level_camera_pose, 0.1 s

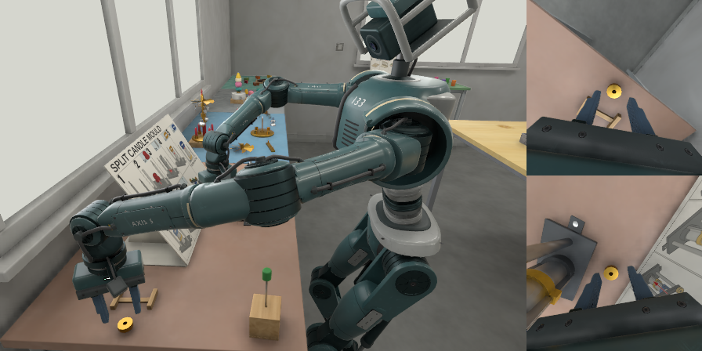R -132 516 842, 0 100 0, -79 0 -61, 47. L -273 511 429, 1 100 0, -93 1 -38, 48. Base. Camera 558, 1 44 90, 100 -2 0
R467629461500600500421500439047 L432628357501600500407501462048 B500500500

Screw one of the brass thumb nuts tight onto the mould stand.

R468633463501600500421500439047
